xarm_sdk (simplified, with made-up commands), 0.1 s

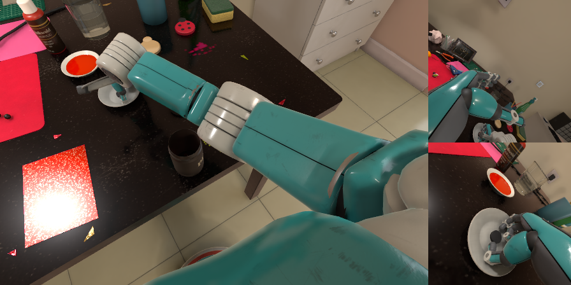R 502 -19 7, 1 17 -98, 100 -6 0, 15, tips 11 14 72, 11 48 73, 4 29 49, -6 27 44, -14 26 39. L 364 119 308, 53 -84 15, -85 -53 5, 63, tips 10 8 81, 14 -69 82, 3 -70 83, -8 -70 80, -19 -69 68. Camera 111 -31 385, 43 -24 -87, -49 -87 0
right.set_servo_cartesian([501.6, -18.8, 6.9, 180.0, -10.1, 86.4])
right.set_gripper_position(195)
right.move_thumb(10.6, 14.1, 72.1)
right.move_index(10.8, 48.2, 72.6)
right.move_middle(3.9, 28.9, 48.9)
right.move_ring(-6.3, 26.8, 43.7)
right.move_little(-14.3, 26.0, 39.1)
left.set_servo_cartesian([364.2, 119.5, 308.0, 19.1, -81.1, 102.9])
left.set_gripper_position(850)
left.move_thumb(9.9, 7.6, 81.4)
left.move_index(13.9, -69.4, 82.1)
left.move_middle(2.6, -69.7, 82.7)
left.move_ring(-8.3, -70.2, 80.2)
left.move_little(-18.6, -68.7, 67.6)

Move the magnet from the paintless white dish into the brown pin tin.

right.set_servo_cartesian([501.5, -19.0, 5.2, 180.0, -10.1, 86.4])
right.set_gripper_position(209)
right.move_thumb(10.6, 13.7, 72.2)
right.move_index(10.5, 47.9, 72.8)
right.move_middle(4.0, 28.7, 49.6)
right.move_ring(-6.3, 26.9, 43.7)
right.move_little(-14.2, 26.0, 39.1)
left.set_servo_cartesian([364.6, 119.6, 307.7, 19.0, -81.2, 103.1])
